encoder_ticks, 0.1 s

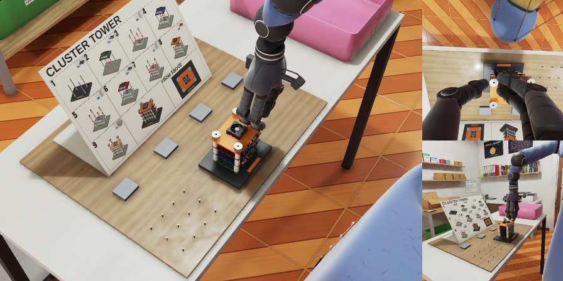R joints 126 34 -112 135 -66 20 81, 533 -99 145, -1 5 -100, -31 95 5, 16, tips 0 -20 177, 15 18 178, -15 19 178. Torso joints 554. Camera -79 463 1088, 51 -35 -78, -57 -82 0
3478,2438,773,3579,1296,2279,2972,16,0,-20,177,15,18,178,-15,19,178,554

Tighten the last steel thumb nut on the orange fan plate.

3474,2434,772,3578,1294,2274,2892,15,0,-20,177,15,17,178,-15,18,178,555
